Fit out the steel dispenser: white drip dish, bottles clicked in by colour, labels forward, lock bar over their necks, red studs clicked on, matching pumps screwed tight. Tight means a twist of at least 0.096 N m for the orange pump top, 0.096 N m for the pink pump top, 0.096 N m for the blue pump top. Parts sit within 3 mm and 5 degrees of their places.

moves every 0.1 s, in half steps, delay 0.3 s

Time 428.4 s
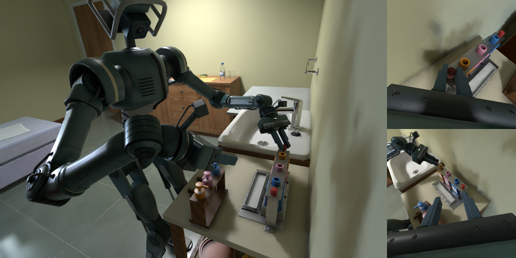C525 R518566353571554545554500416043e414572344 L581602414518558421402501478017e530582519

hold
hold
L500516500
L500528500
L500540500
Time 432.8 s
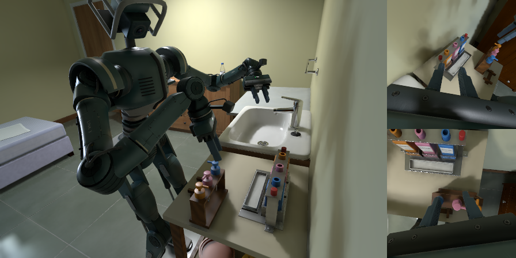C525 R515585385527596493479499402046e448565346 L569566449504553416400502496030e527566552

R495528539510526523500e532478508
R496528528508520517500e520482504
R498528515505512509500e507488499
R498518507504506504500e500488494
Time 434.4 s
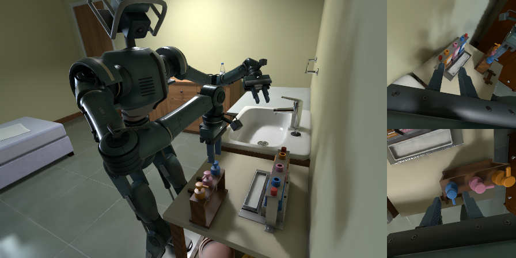C525 R513599397500600499452499412046e458556348 L569566449504553416400501496030e527566552

R500536500
R500520500
R500506500
hold
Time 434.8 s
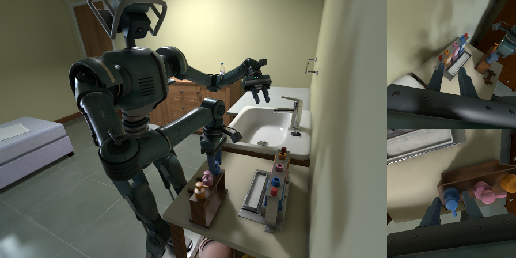C525 R513608397500600499453499412046e456560348 L569566449504553416400501496030e527566552

hold
hold
R500500500500500500478
hold
hold
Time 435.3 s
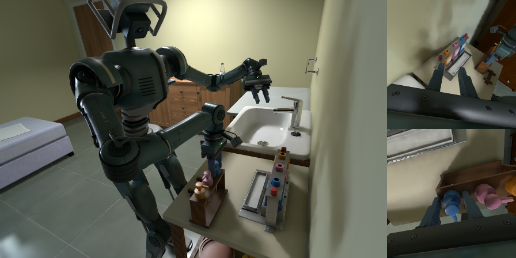C525 R513610396500600499453499412046e456560348 L569566449504553416400501496030e527566552

hold
hold
hold
R500466500
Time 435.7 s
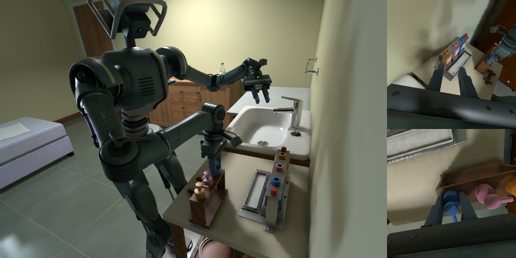C525 R513610396500600499453499412032e456560348 L569566449504553416400501496030e527566552

R500430500
R500408500e517448489 L500500500
R501402499500498503500e522420485
R515412492500488503500e523416490
R526432484500476500500e516442496
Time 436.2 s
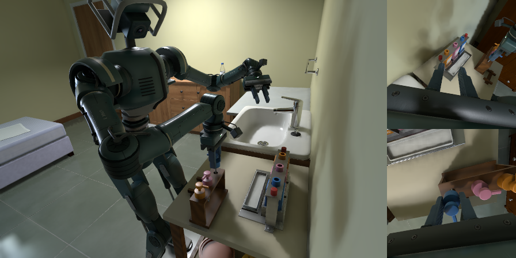C525 R513600397501600499453499412032e457557348 L569566449504553416400501496030e527566552

R541452476500468500500e518462505
R552464468500464500500e519476509
R558472466500462500500e523478514
R559474467501462499500
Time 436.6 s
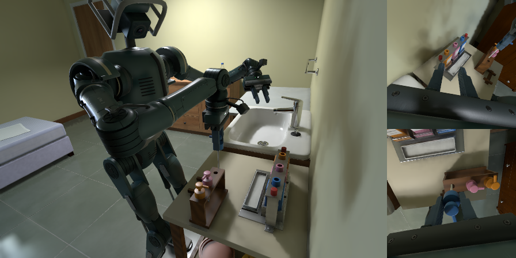C525 R517583394500600499464499407032e461542346 L569566449504553416400501496030e527566552

R560476464500462497500
R560478464499462499500
R560482464499462499500
R561484466499462499500
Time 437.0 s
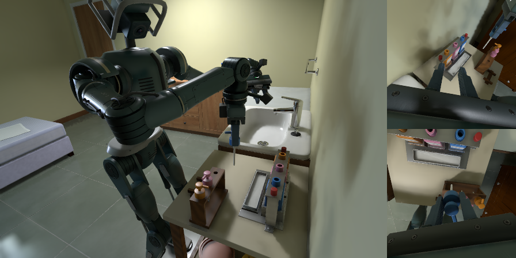C525 R532576386500600499495499400032e468536349 L569566449504553416400501496030e527566552

R561488466501462499500
R561492466501464499500
R560504464499464499500
R555516468499464499500
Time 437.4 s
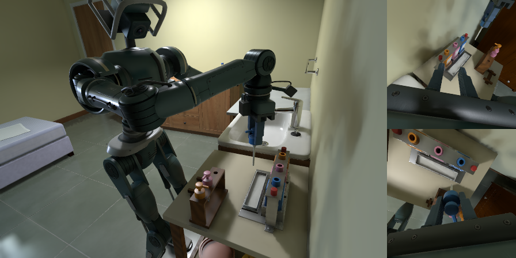C525 R543572379500600499519499402032e473533354 L569566449504553416400502496030e527566552

R538526479499472499500
R517532489499476499500
R504524496499452499500
R501508499500422497500
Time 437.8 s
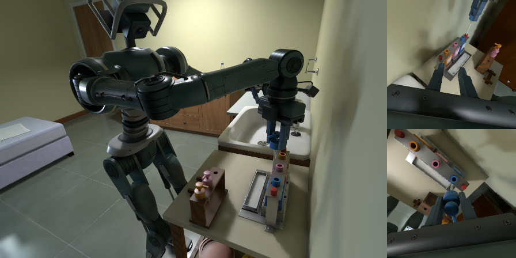C525 R556575371500600499546499411032e482530364 L569566449504553416400501496030e527566552

R499500501501408499500
R499500501500406500500
R500500500500404500500
R501500501500404500500
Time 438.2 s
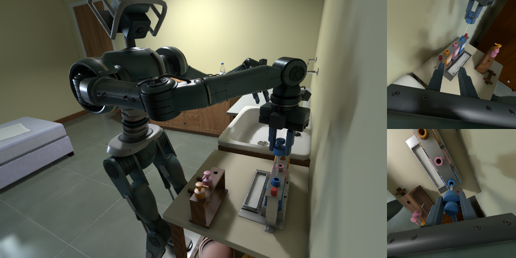C525 R556577371501600499578499438032e482531364 L569566449504553416400501496030e527566552

R501500501499404499500
R500500500499404499500
R499500499499404499500
R500500500500404500500
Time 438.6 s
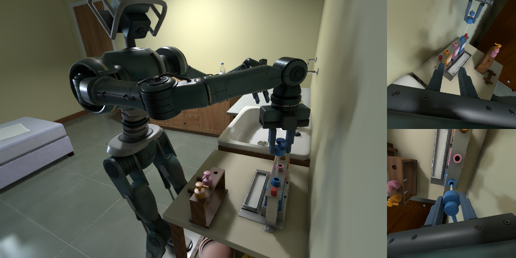C525 R557578371501600499599500513032e482531364 L569566449504553416400501496030e527566552

R500500500500406500500
R500500500500412500500
R500500500500444500500
R500498500500480500500
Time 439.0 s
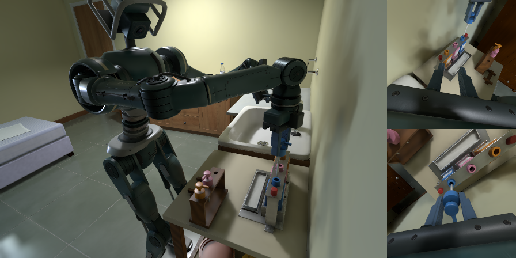C525 R556578371500600499566500575032e482530364 L569566449504553416400501496030e527566552

hold
R500500500
hold
hold
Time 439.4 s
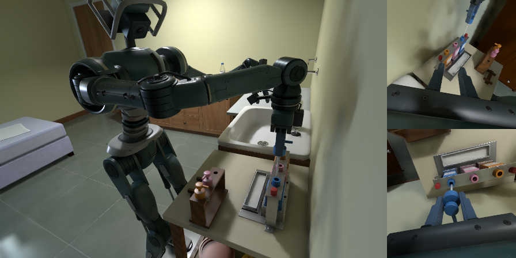C525 R556577371500600499545500589032e482530364 L569566449504553416400501496030e527566552

R500508500
R500518500497502500500
R500536500
R500552500
R500560500
R500560500
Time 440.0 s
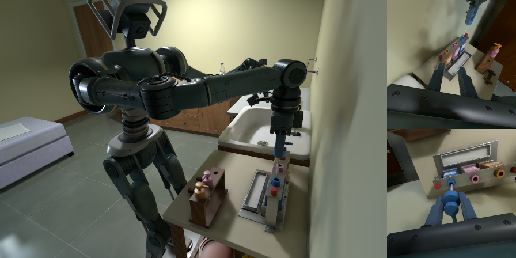C525 R556579371500600499546501589032e482531364 L569566449504553416400501496030e527566552

R500560500
R500556500
R500540500
R500526500
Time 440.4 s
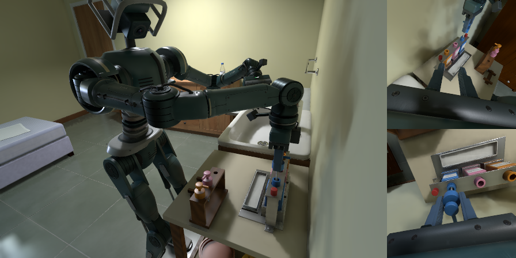C525 R556592371500600498546501589032e481537364 L569566449504553416400501496030e527566552

R500518500
R500516500
hold
hold
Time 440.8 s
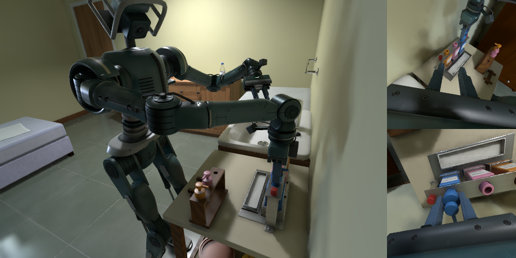C525 R556601371500600498546501589032e482541365 L569566449504553416400501496030e527566552

hold
R499506501500546500500
R499508501500594500500
R500508500500610500500
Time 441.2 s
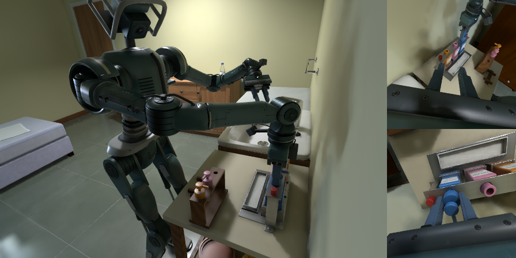C525 R557602371501600498546502589032e482542365 L569566449504553416400502496030e527566552

R500508500500610500500
R500508500501612499500
R499508501501612499500
R499508501500612500500
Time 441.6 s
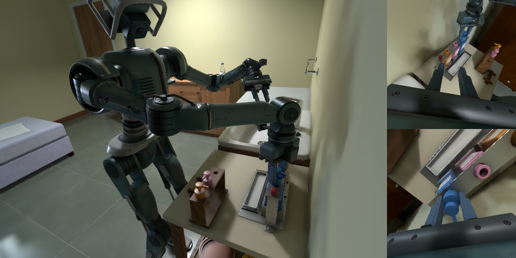C525 R557602371500600498590501544032e482542365 L569566449504553416400502496030e527566552

R500508500500612500500
R499508499501612499500
R497508500501612499500e499516499
R499508499500612500500
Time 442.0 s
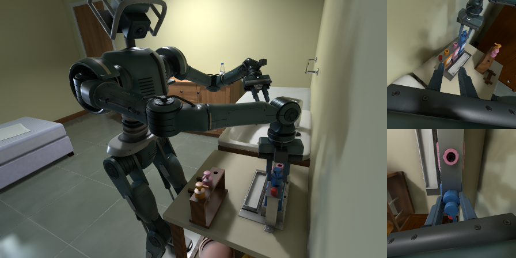C525 R557602371500600498593499463032e482543366 L569566449504553416400502496030e527566552

R500508500500612500500
R497508500500612500500
R497508500500612500500
R499508501500612500500
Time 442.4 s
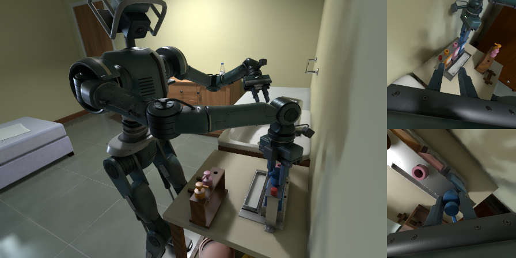C525 R557602371500600498536498407032e482544366 L569566449504553416400502496030e527566552

R500508500500612500500
R500508500500612500500
R499508501500612500500
R499508501500612500500
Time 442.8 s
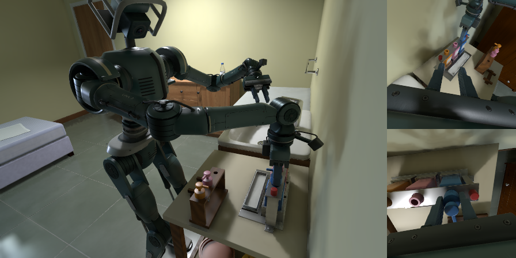C525 R557602371500600498455498411032e481545366 L569566449504553416400501496030e527566552

R499508501501612501500
R499508501501612501500
R499508501500610500500
R499508501500610500500
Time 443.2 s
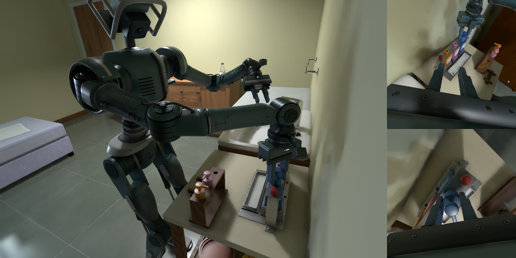C525 R557603371500600498404500473032e481546366 L569566449504553416400502496030e527566552

R499508501500608500500
R499508501500588500500
R499508501500562500538
R500508500500534500500
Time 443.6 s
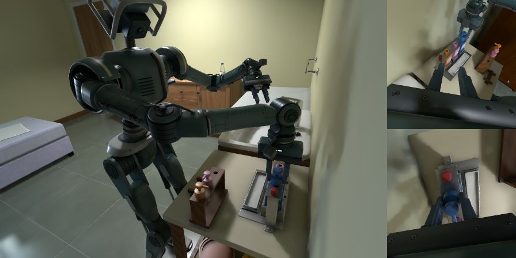C525 R556603371500600498415501552032e481547367 L569566449504553416400502496030e527566552

hold
hold
hold
hold
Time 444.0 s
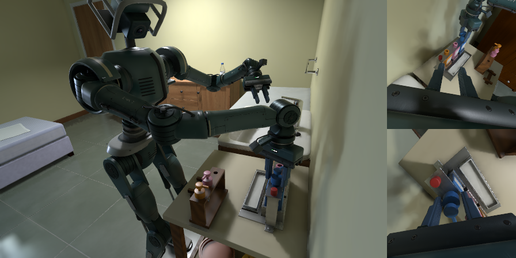C525 R556604371500600498440502580045e481549367 L569566449504553416400501496030e527566552

hold
hold
R500498500
R500488500
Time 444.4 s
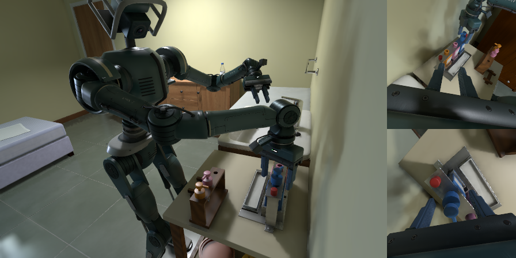C525 R556604371500600498441502580070e481549367 L569566449504553416400501496030e527566552

R500478500500492500500
R500484500500456500500
R500496500500416500500
R500500500500396500500
R500500500500394500500
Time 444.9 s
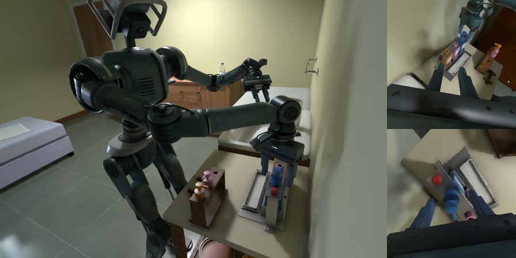C525 R556601371500600498435502576070e481547367 L569566449504553416400501496030e527566552

R500500500500394500500
R500500500499394501500
R500500500499394501500e503500503
R501500501500394500500
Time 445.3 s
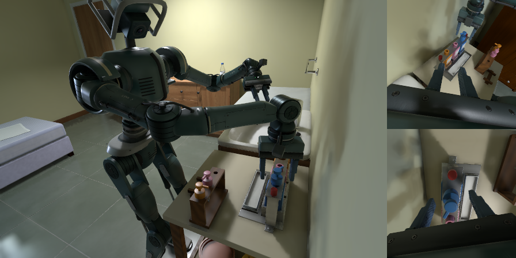C525 R556601371500600498401501511070e481546366 L569566449504553416400501496030e527566552

R500502503501392501500
R500500500500392500500
R500500500500394500500
R500500500500394500500
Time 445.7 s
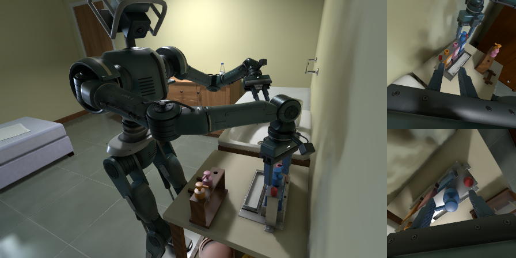C525 R556601371500600498423499436070e481545366 L569566449504553416400501496030e527566552

R500500500500394500500
R500500500500394500500
R500500500500394500500
R500502500500400500470
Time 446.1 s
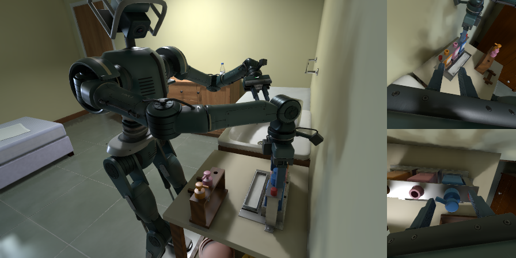C525 R556601371500600498493498400070e481544366 L569566449504553416400501496030e527566552

R500508500500438500500
R500514500500478500500
R500512500
hold
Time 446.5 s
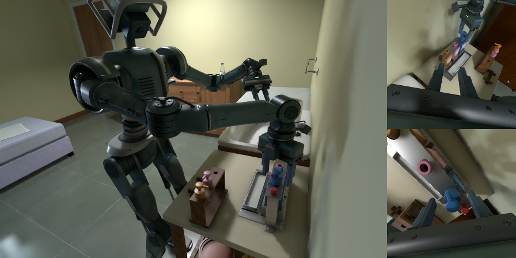C525 R556601371500600498562498421061e481543365 L569566449504553416400501496030e527566552

hold
R500500500500500500487
hold
hold
R499500501
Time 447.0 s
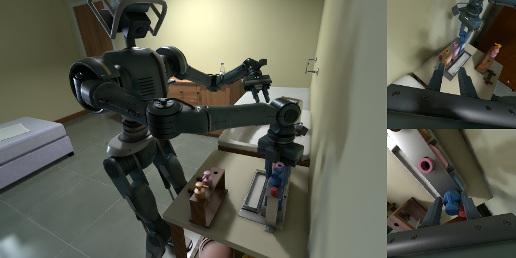C525 R556603371500600498565498424040e481544366 L569566449504553416400501496030e527566552

hold
R500500500500500500494
hold
hold
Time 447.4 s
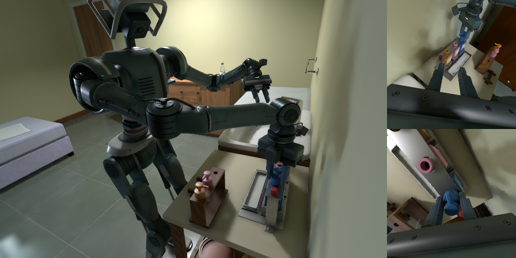C525 R557603371501600498565498424032e481544365 L569566449504553416400501496030e527566552

R499500501500546500500
R499500501500592500500
R500500500500608500500
R500502500501610501500
R500502500500610500500
R499500501500610500500
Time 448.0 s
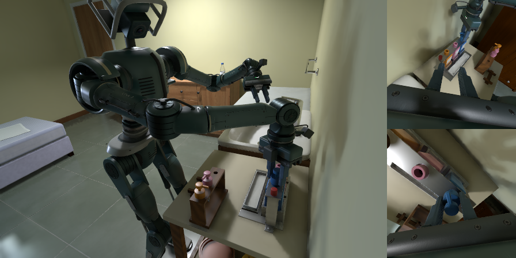C525 R556603371501600498536498407032e481544365 L569566449504553416400501496030e527566552

R500500500501610499500
R500502500500610500500
R500502500500608500500e501510504
R500502500500610500500
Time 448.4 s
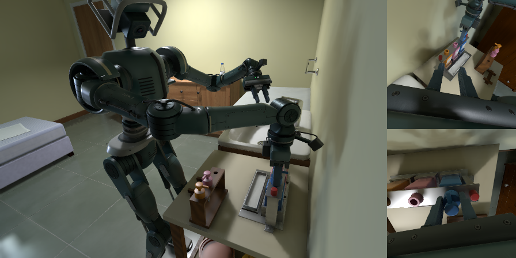C525 R556603371500600498447498415032e481545366 L569566449504553416400501496030e527566552

R500502500500610500500
R500502500500610500500
R500502500500610500500
R500502500500604500500
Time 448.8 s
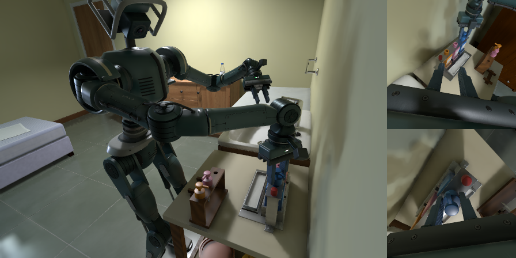C525 R557603371500600498404499471032e482547367 L569566449504553416400501496030e527566552

R500502500500584500500
R500502500499560499538
R500502500499532499500
R499500499500510500500
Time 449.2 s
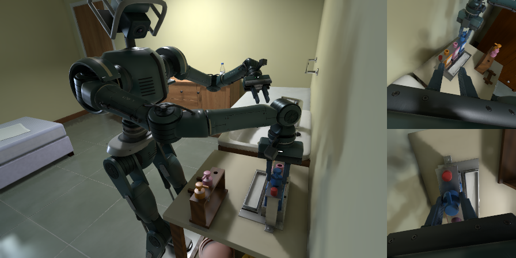C525 R557603371500600499413501549032e482548367 L569566449504553416400501496030e527566552

hold
hold
R500500500
R500498500
